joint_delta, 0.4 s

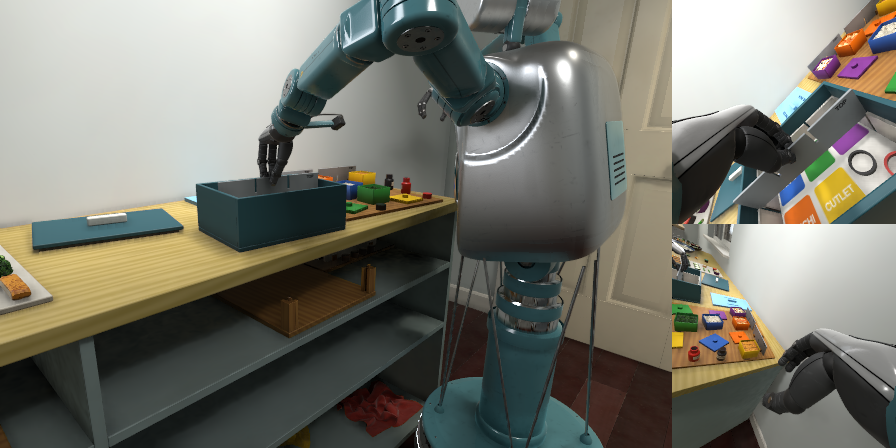R joints -3 147 -21 94 31 57 99, 499 -372 1042, -5 32 -95, 81 57 15, 48, tips 15 15 124, 21 78 126, 4 78 125. L joints 54 116 -57 130 77 -23 23, 430 429 914, 18 0 -98, -97 18 -18, 0, tips 15 -43 123, 23 -55 125, 7 -54 126. Torso joints 199. Base. Camera -266 1022 1068, 63 -73 -27, -75 -66 2

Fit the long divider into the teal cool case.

R500500500500500500500501t500499500i500500500m500500500 L500496492500483503512500t508453464i495526485m497527482 B500500500
